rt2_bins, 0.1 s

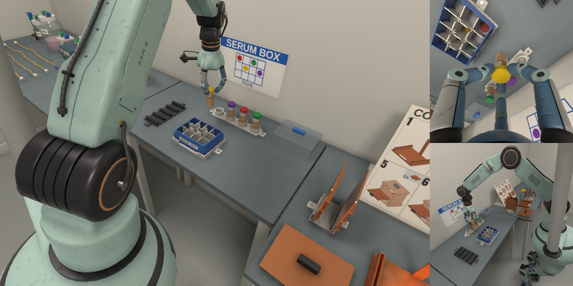R 479 293 163, 1 1 -100, 94 34 1, 26, tips 0 -21 146, 17 10 146, -19 11 146. Base. Camera -40 -302 601, 51 55 -67, 75 -66 3

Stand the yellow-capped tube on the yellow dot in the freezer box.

0 107 120 127 128 128 128 234 128 128 128 128 128 128 128 128 128 128 128 128
